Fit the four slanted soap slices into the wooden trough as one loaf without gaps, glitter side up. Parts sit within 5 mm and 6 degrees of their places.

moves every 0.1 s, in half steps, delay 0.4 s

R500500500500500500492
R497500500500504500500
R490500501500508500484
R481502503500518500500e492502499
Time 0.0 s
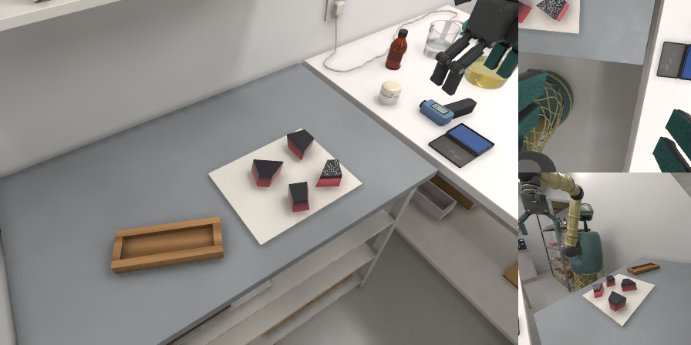C550 R592591383500600500592500538112e554513271

R471508506500530500491e496502498
R464520507500540500500e493504501
R457532507500546500491e491502502
R452542509500548500500e498500504
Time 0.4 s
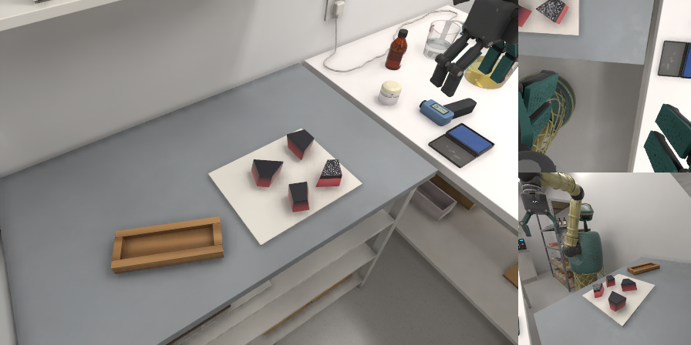C550 R590591383500600500594501534096e552513271

R454550507500550500500e501502507
R455554509501550502500e501504510
R454554510501548502500e502502512
R452554509500548500500e486508514
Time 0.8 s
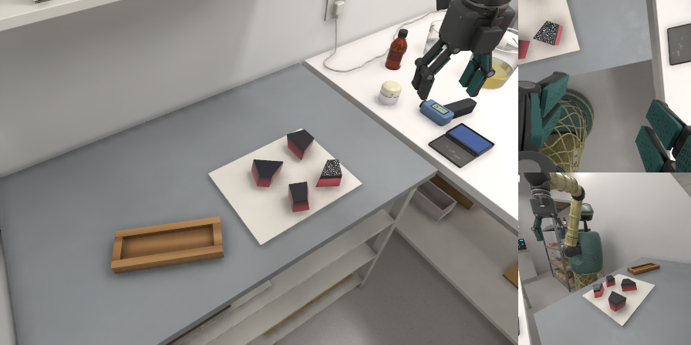C550 R583596384500600500600500507081e551514271

R454554507500550500500e480512517
R454554510501550502500e490510516
R455554509501550502500e500506518
R455554509500548500500e501506520
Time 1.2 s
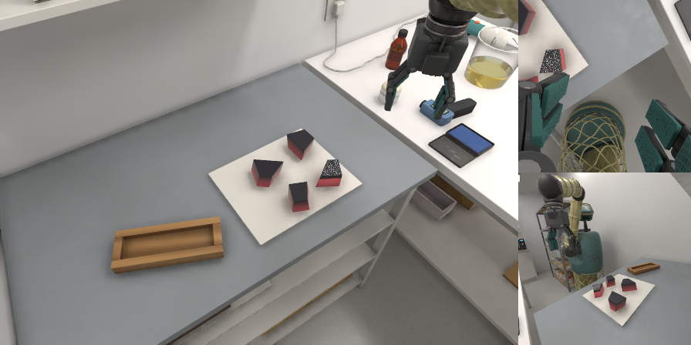C550 R573607386500600500595500470080e550515273

R452554509500550500500e500506521
R452554509501550502500e498508523
R454554507501550502500e489512525
R455554509500550500500e481518524
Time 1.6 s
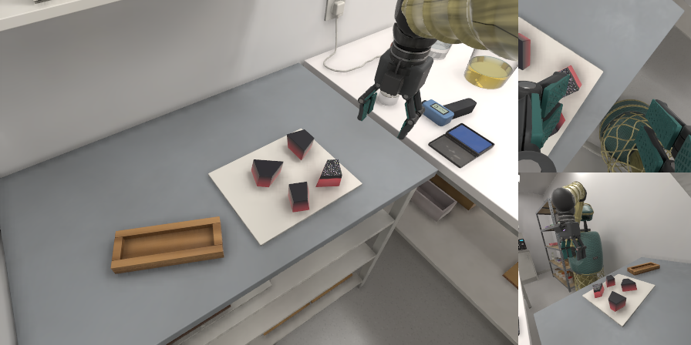C550 R562621388500600500574500433080e547517278

R454554510502550499500e485518526
R455556509500546500500e496512529
R461554506501540502500e508508532
R471552506501530502500e505510527
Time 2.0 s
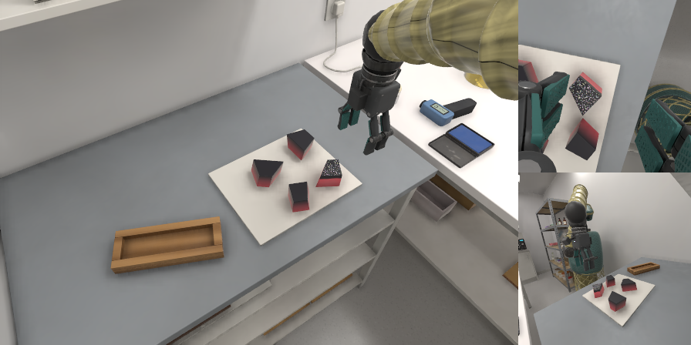C550 R552633390500600500543500410080e546520283

R481544503501520502500e492514522
R490532501501510502500
R497522500
R500510500500500500500
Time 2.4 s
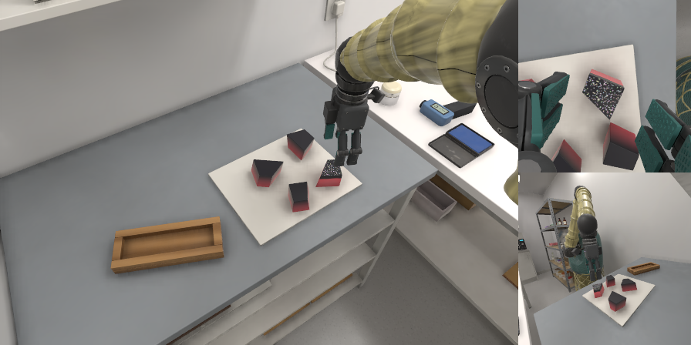C550 R543645392500600500512500401080e544523290

hold
R499500498
hold
hold
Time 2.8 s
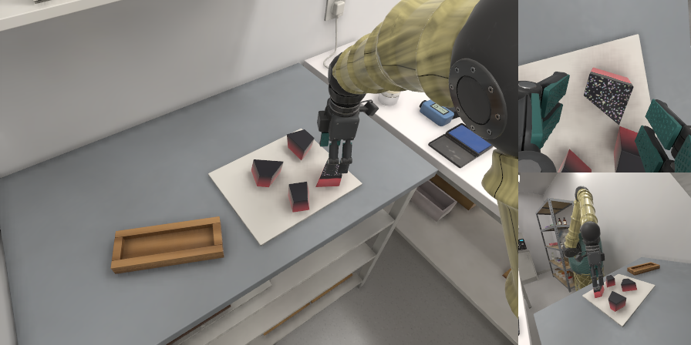C550 R541652393500600500505500400080e542526293

R502510499
R502524499500500500491
R502538499
R500546497500500500489
R500542497
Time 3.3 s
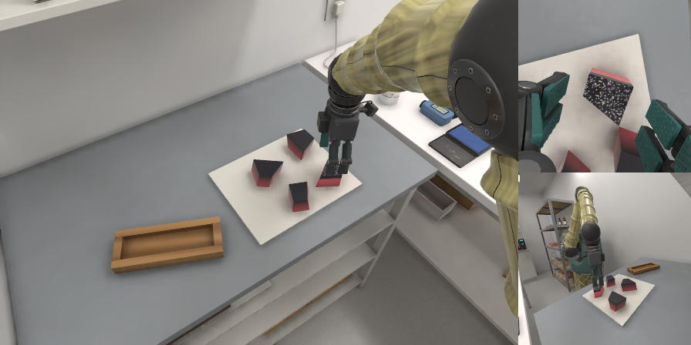C550 R541652392500600500505500400080e542526294

R500532500
R500518500
hold
hold
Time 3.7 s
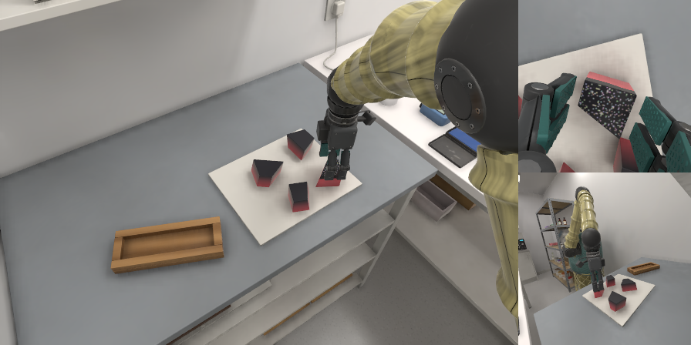C550 R541660392500600500505500400065e542528297

R502500499500500500460
R500500500500500500460
R500500500500500500460
R499500498500500500490
